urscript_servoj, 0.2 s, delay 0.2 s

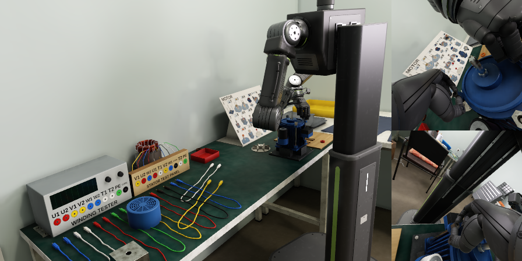R joints 66 41 -116 116 102 -55 -93, 218 -103 169, -9 5 -99, -90 43 10, 4, tips 14 27 90, 15 50 92, 5 36 62, -8 34 55, -18 33 50. L joints -8 26 -56 127 -18 -67 39, 291 11 167, 9 -4 -99, -90 42 -10, 4, tips 15 -27 90, 15 -51 92, 5 -36 62, -8 -34 55, -18 -33 50. Torso joints 870. Base. Camera -779 1151 627, 81 -50 -29, -55 -83 -8
servoj([1.1595, 0.7223, -2.0190, 2.0225, 1.7733, -0.9676, -1.6160]) # right
rq_move(244) # right
set_thumb([0.014, 0.027, 0.090]) # right
set_index([0.015, 0.050, 0.092]) # right
set_middle([0.005, 0.036, 0.062]) # right
set_ring([-0.008, 0.034, 0.055]) # right
set_little([-0.018, 0.033, 0.050]) # right
servoj([-0.1345, 0.4569, -0.9786, 2.2250, -0.3197, -1.1648, 0.6806]) # left
rq_move(243) # left
set_thumb([0.015, -0.027, 0.090]) # left
set_index([0.015, -0.051, 0.092]) # left
set_middle([0.005, -0.036, 0.062]) # left
set_ring([-0.008, -0.034, 0.055]) # left
set_little([-0.018, -0.033, 0.050]) # left
set_torso([0.870])
set_base([0.000, 0.000, 0.0000])

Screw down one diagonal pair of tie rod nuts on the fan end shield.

servoj([0.9674, 1.0570, -1.9701, 2.2404, 1.1527, -0.4313, -0.6495]) # right
rq_move(255) # right
set_thumb([0.016, 0.038, 0.085]) # right
set_index([0.017, 0.037, 0.085]) # right
set_middle([0.005, 0.036, 0.057]) # right
set_ring([-0.008, 0.034, 0.052]) # right
set_little([-0.017, 0.033, 0.046]) # right
servoj([0.4353, 0.7371, -1.2861, 2.1210, 0.7011, -0.7794, -0.1317]) # left
rq_move(255) # left
set_thumb([0.016, -0.039, 0.085]) # left
set_index([0.017, -0.038, 0.086]) # left
set_middle([0.005, -0.036, 0.058]) # left
set_ring([-0.008, -0.034, 0.052]) # left
set_little([-0.017, -0.033, 0.047]) # left
set_base([0.000, 0.000, 0.0002])
